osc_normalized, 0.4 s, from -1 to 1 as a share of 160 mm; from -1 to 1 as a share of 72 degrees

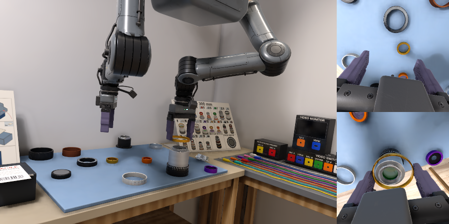R 88 -67 148, 0 0 -100, -20 -98 0, 81. L 269 143 161, -1 0 -100, 77 -63 0, 94. Base. Camera -604 655 334, 73 -68 -10, -68 -73 9

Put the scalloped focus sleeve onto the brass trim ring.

[-0.105, 0.081, -0.085, 0.000, 0.001, -0.003, -0.44, 0.412, 0.391, -0.146, 0.000, 0.000, 0.000, -0.99, 0.000, 0.000, 0.000]
